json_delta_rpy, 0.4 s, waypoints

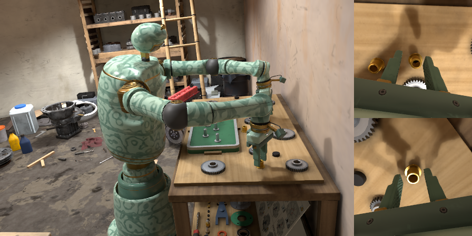R 581 -361 43, -1 0 -100, -56 -83 0, 38. L 679 64 67, 20 -3 -98, -20 -98 -1, 38. Base. Camera 471 -1356 617, -16 92 -36, 99 13 -11

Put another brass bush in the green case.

{"right": {"position": {"x": 0.6, "y": -0.1, "z": -4.7}, "rotation": {"roll": 0.0, "pitch": -0.1, "yaw": 0.0}, "grip": 0.00}, "left": {"position": {"x": -13.3, "y": -8.3, "z": -26.7}, "rotation": {"roll": 0.5, "pitch": 2.0, "yaw": 0.0}}}
